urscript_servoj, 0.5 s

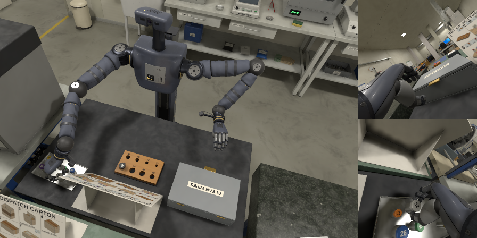R joints 79 26 -93 46 -127 60 -110, 753 -317 848, 0 0 -100, 81 -59 0, 28, tips 15 22 125, 24 65 126, 6 65 126, -10 40 66, -21 40 59. L joints 39 109 -91 138 -54 -60 137, 397 439 957, 70 15 -70, -68 -15 -72, 50, tips 15 -15 124, 21 -79 126, 4 -79 125, -12 -80 122, -27 -82 110. Torso joints 670. Base. Camera 1116 363 2005, -62 -12 -77, -27 96 6
servoj([1.3768, 0.4570, -1.6216, 0.8010, -2.2191, 1.0484, -1.9258]) # right
rq_move(179) # right
set_thumb([0.015, 0.022, 0.125]) # right
set_index([0.024, 0.065, 0.126]) # right
set_middle([0.006, 0.065, 0.126]) # right
set_ring([-0.010, 0.040, 0.066]) # right
set_little([-0.021, 0.040, 0.059]) # right
servoj([0.6766, 1.9044, -1.5925, 2.4123, -0.9376, -1.0415, 2.3963]) # left
rq_move(123) # left
set_thumb([0.015, -0.015, 0.124]) # left
set_index([0.021, -0.079, 0.126]) # left
set_middle([0.004, -0.079, 0.125]) # left
set_ring([-0.012, -0.080, 0.122]) # left
set_little([-0.027, -0.082, 0.110]) # left
set_torso([0.670])
set_base([0.000, 0.000, 0.0000])

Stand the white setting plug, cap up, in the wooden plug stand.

rq_move(229) # right
set_thumb([0.016, 0.041, 0.120]) # right
set_index([0.023, 0.056, 0.123]) # right
set_middle([0.006, 0.056, 0.122]) # right
set_ring([-0.010, 0.040, 0.063]) # right
set_little([-0.021, 0.040, 0.056]) # right
rq_move(124) # left
set_base([0.000, 0.000, 0.0001])
